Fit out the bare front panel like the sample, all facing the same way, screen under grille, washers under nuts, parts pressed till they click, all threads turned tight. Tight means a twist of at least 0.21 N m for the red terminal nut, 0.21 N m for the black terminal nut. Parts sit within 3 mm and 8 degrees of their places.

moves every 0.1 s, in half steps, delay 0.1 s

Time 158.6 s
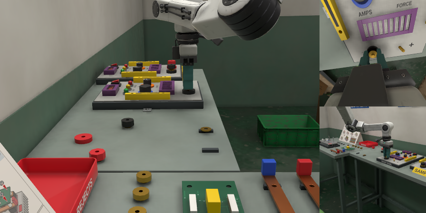C518 R518572508500600500502500600025e543511429

R500504500
hold
hold
R500502500498500500510
R500502500498500500507
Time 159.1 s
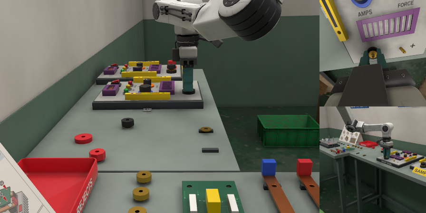C518 R518572508500600500502500600025e543511429

hold
hold
R502500502
R500492500
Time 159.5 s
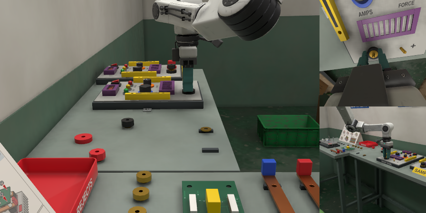C518 R518572508500600499502501600032e543511429

R496478494500498500506
R482456475500496500500e488480477
R463442451500492500500
R441452424500488500500
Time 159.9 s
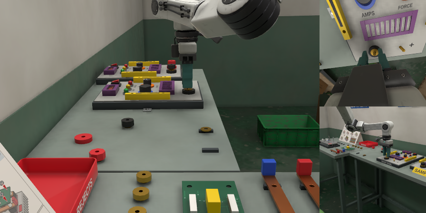C518 R514564503500600499499501600033e541507425

R427474405500484500500
R415490392500482500500
R414498390500480500500e512470447
R416506390500480500500
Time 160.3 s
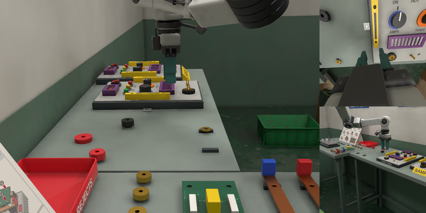C518 R499560484500600500488500599038e544502413

R416514390500482500500
R421532396500484500500
R430544409500484502500
R454546441500490502500
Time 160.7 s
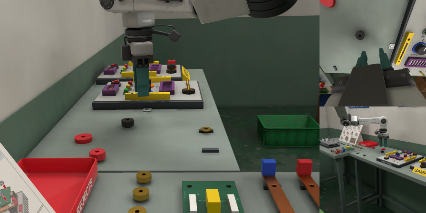C518 R480567459500600500473500596038e545499408

R476540468500496502500e496500504
R491524489500498500500e496500502
R496508498
R500502502
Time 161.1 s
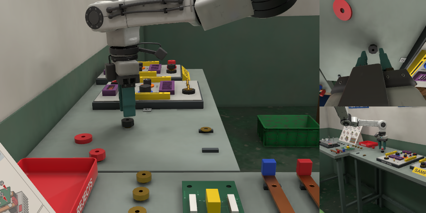C518 R477572454500600500471500596038e544499408

hold
hold
hold
R500512500
R498526502
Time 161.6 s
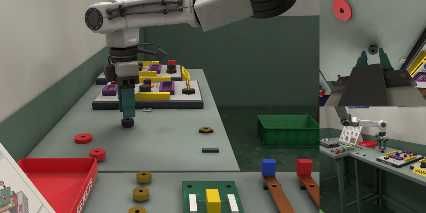C518 R477573454500600500471500596038e544499409

R500530502
R500526500500498502500
R500518500
R500508500
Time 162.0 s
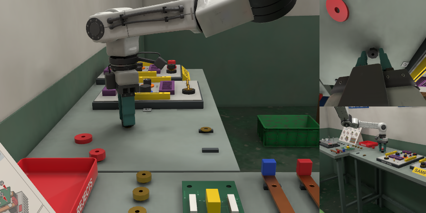C518 R477579455500600500470500595038e545502411

R500502500
hold
R500500500500500500488
hold
hold
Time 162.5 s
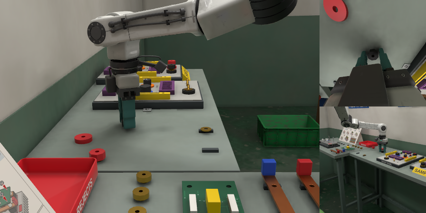C518 R477579455500600500470500595038e545502411

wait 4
R500498500500500500496
hold
hold
hold
R507490509500498500500
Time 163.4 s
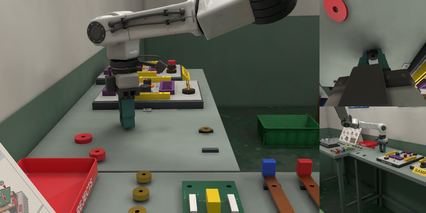C518 R477579455500600500470500595029e545502411

R517474519500492500500
R535448545500482500500
R555430570500470500500e510506501
R570432589500464500500
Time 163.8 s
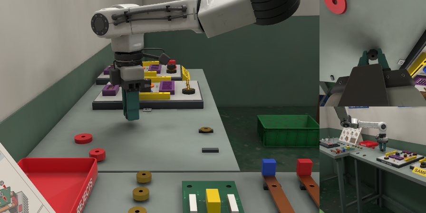C518 R482571461499600500461500592029e547503410

R577448596500460498500
R579470600500458498500
R579490602500458498500e514544555
R579500602500458500500e516546561
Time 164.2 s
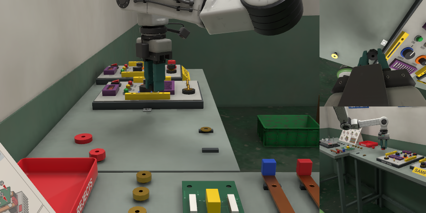C518 R498562482500600500436500577029e550510419

R577500600500458500500e521546568
R572500593500460500500e523544570
R564500581500464500500e524536564
R544500555500476500500
